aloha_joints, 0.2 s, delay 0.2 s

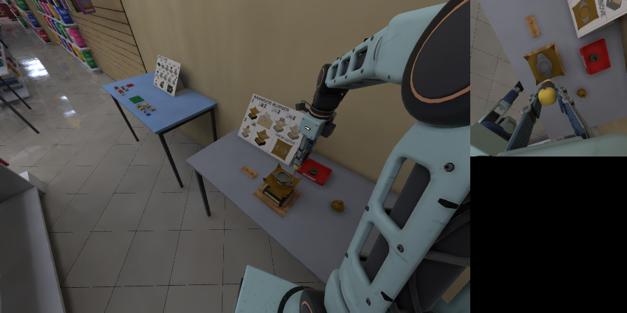R joints -15 16 -7 102 2 63 128, 479 69 309, -1 -1 -100, 86 -51 0, 30. Torso joints 412. Base. Camera -5 162 749, 66 23 -72, 34 -94 0
[-0.257, 0.283, -0.122, 1.779, 0.033, 1.091, 2.235, 0.22, 0.412, 0.000, 0.000, 0.000]

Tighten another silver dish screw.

[-0.271, 0.287, -0.138, 1.783, 0.039, 1.085, 2.343, 0.15, 0.412, 0.000, 0.000, 0.000]
